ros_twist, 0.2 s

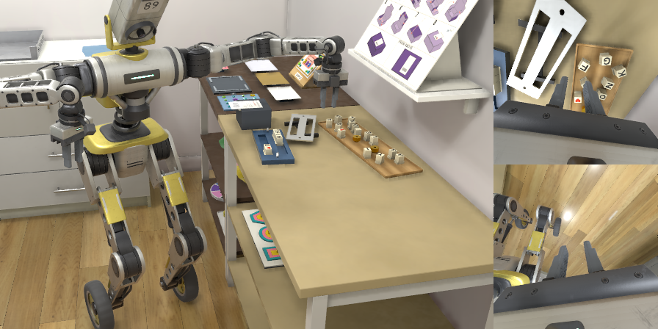R 270 -282 103, -12 -6 -99, 47 -88 0, 30. L 271 625 100, 0 -1 -100, 33 94 -1, 30. Base. Camera 1723 -636 792, -76 48 -44, 53 85 1

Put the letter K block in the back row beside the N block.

right_twist: {linear: {x: 0.000, y: 0.000, z: 0.000}, angular: {x: 0.00, y: 0.00, z: 0.00}}
right_gripper: {position: 0.030}
left_twist: {linear: {x: 0.008, y: 0.021, z: -0.010}, angular: {x: 0.05, y: 0.03, z: 0.69}}
left_gripper: {position: 0.030}
cmd_vel: {linear: {x: 0.000, y: 0.000}, angular: {z: 0.00}}
